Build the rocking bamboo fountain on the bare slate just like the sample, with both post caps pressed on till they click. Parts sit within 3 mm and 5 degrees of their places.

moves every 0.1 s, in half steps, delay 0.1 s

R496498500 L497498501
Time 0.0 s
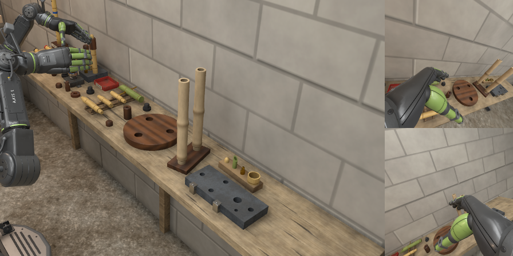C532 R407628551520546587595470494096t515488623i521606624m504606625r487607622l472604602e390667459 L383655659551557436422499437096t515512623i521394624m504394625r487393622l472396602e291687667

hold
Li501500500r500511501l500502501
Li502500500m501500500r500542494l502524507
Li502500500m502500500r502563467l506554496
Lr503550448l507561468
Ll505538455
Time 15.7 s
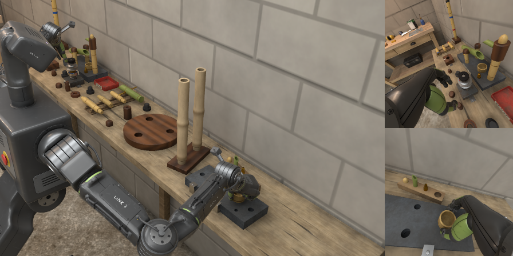C532 R546727507488595530590498543039t515519624i524572626m506573625r490543556l478542551e483692421 L350699715524595519563500423042t515482624i524425625m506425625r490460566l479461559e325679620

R498510499
R499508497
R499504497
Rt501513498m500498499
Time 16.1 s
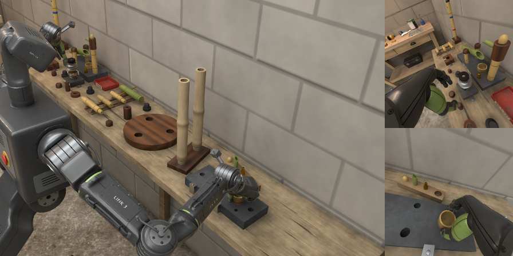C532 R546729507488595530590498543039t515519624i524572626m506573625r490543556l478542551e483692421 L349699715524595519563500423042t515482624i524425625m506425625r490460566l479461559e325679620

Rt501515497i499489498m500497499
Rt501517497i499488498m500496499
Rt501511498i499492498m500497499 L496498495
Rt500502500i499498500m500499500 L484500488503496502500
R498500499t500498500i500502500m500502500 L474514480505494503500
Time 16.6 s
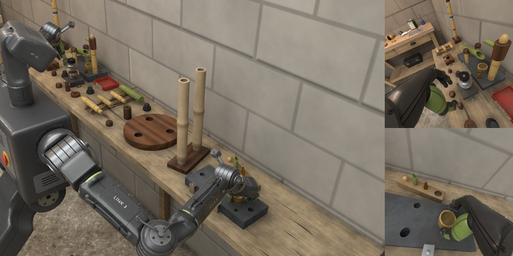C532 R546729507488595530590498543039t515519624i524572626m506573624r490543556l478542551e483692421 L349699715524595520564500423042t515482624i524425625m506425625r490460566l479461559e324679620

Rt500496500i500504500m500504500 L482546475500500500500e446500473
R499494497t500494500i500508500m500508501r500499501l500500501 L494574478497506498500
R502480492t500493500i500508500m500511501r500498504l500498504 L505586487
R507466488t500496500m500507501l500499503 L511578497
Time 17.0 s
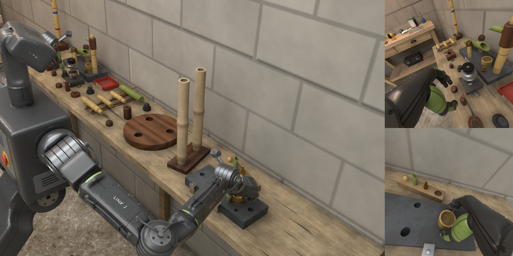C532 R546728506488595530590498543050t515514625i524579626m506579625r490543556l478542551e483692421 L346711711523595520563500423042t515482624i524425625m506425625r490460566l479461559e315680615

R509454485i500502500m500502500r500499506l501498505 L511558504498500499500
R503448483502498501500m500499500l500500503 L509538505
R486446492503494502500r500500504l500500503
R466450503503488502500m500499500l500500502 L501502498
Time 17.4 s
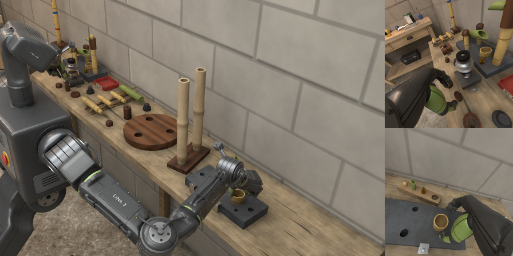C532 R546719504487594530590498544057t515511625i524582626m506583625r490541563l478540557e483688420 L348723712524595519563499422042t515482624i524425625m506425625r490460566l479461559e317685614

R440460518504484505500r500500502
R423472529506484506500
R416476536506484506500r500499501l501500501
R420476534504484505500r500499501
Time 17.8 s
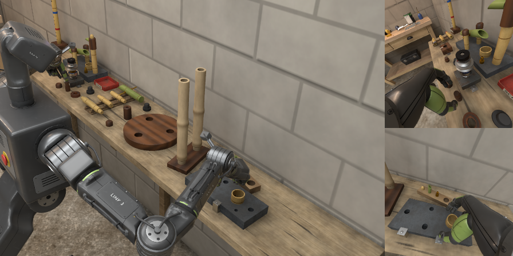C532 R533711509481593532585499553056t515511625i524582626m506582625r490541565l478540558e483684417 L348723712524595519563499422042t515482624i524425625m506425625r490460566l479461559e317685615

R429478530504484505500l501499501
R441482525504486505500
R458486517504488505500
R474490508502490504500
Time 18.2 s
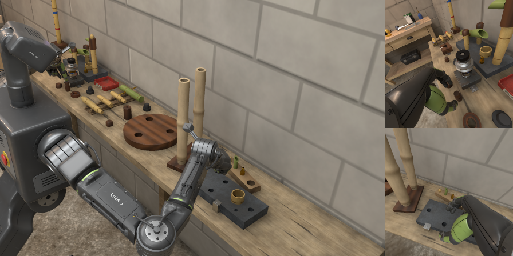C532 R518707515475591532578500562056t515511625i524582626m506582625r490540566l479539559e483684416 L348723712524595519563499422042t515482624i524425625m506425625r490460566l479461559e317685615

R489494503
R497498501502498501500
hold
hold
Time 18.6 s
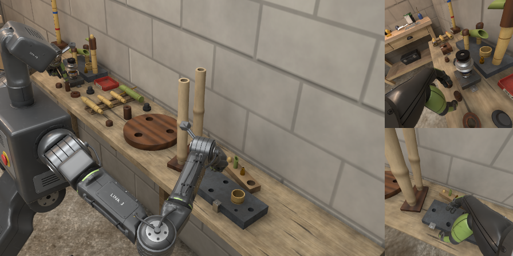C532 R516706516472591532576500565056t515511625i524582626m506582625r490540566l479539559e483684417 L348722712524595519563499422042t515482624i524425625m506425625r490460566l479461559e317685615

L503512502502500501500t500495500i500504500m500504500
L507526504
L511534504i500504500m500504500
L510532506t500497500i500504500m500504500
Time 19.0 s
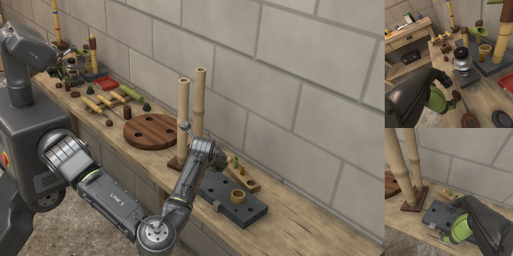C532 R516706516472591532576500565056t515511625i524582626m506582625r490540566l479539559e483684417 L349726712524595520563500422034t515478624i524429625m506428625r490460566l479461559e318687615

L507524504t500497500m500504500
L504514500i500504500m500504500
Lt500497500i500504500m500504500
Lt500497500m500504500
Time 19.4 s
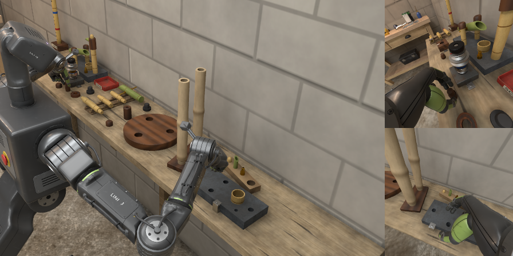C532 R516706516472591532576500565056t515511625i524582626m506582625r490540566l479539559e483684417 L350731713524595519563500422027t515475624i524433625m506433625r490460566l479461559e321690615

Lt500497500i500504500m500504500
Lt500496500i500504500m500504500
Li500504500m500504500
Lt500496500i500504500m500504500
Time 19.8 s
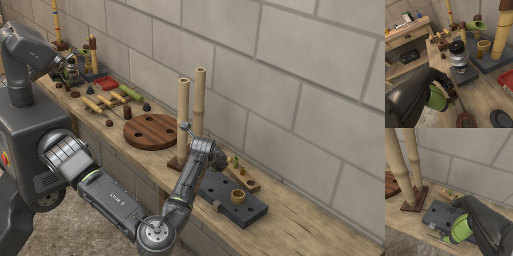C532 R516706516472591532576500565056t515511625i524582626m506582625r490540566l479539559e483684417 L350731713524595520563500422016t515470624i524439625m506439625r490460566l479461559e321690615

Lt500496500i500504500m500504500
Lt500499500i500504500m500504500
Lt500498500i499501500m500501500
Lt500492498i499503499m500502499r500500498l500500499
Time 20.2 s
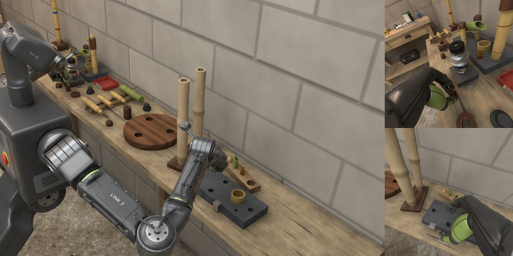C532 R516706516472591532576500565056t515511625i524582626m506582625r490540566l479539559e483684417 L350731713524595520563500422013t515470625i524441626m506442625r490460566l479461559e321690615

Lt501485495i499505498m500504497r500500497l501500497
Lt501484495i499507498m500506497
R498498499t500505500i499495500m500495500 L500494500t501485495i499508497m500508497r500500497l501499497
R488498500504500505500 L501476498i498509497r500500497
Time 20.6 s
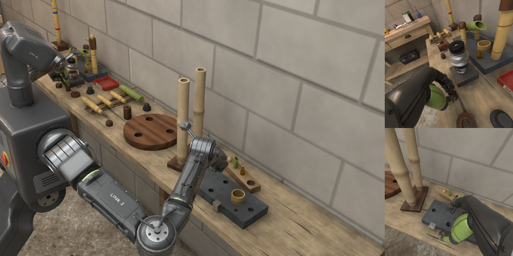C532 R516706516472591532576500565056t515511625i524582626m506582625r490540566l479539559e483684417 L350731713524595520563500422011t515467624i524441626m506441625r490460563l479461557e321690615

R475498504509502512500t500505500i500495500m500495500e493488484 L504456493498500499500l500500498
R455498509517502519500t500501500i500499500m500499500e487488478 L516440481490502489500t502486496r500500497l500500498
R438498519521502524500t500505499i500497499m500497499r500500499e485498482 L529434466481504482500
R423498531523502528500t500502500i500498500m500499500r500501500 L546436450477504477500m499508496r500500497l500499498
